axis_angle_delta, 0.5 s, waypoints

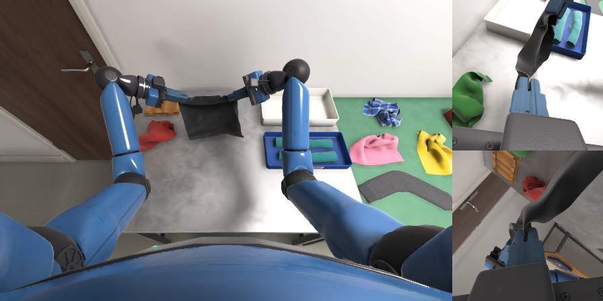R 610 -23 266, 19 78 -60, -67 -35 -66, 2. L 606 150 265, 21 -82 -53, -98 -21 -5, 2. Base. Head 0 60. Camera 97 0 785, 50 0 -87, 0 -100 0

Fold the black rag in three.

right position: 0.4 0.0 1.5; rotation: 0.42 0.72 -0.56 10.8; gripper: 0.0
left position: 0.4 0.3 1.6; rotation: 0.25 -0.90 -0.34 4.5; gripper: 0.1
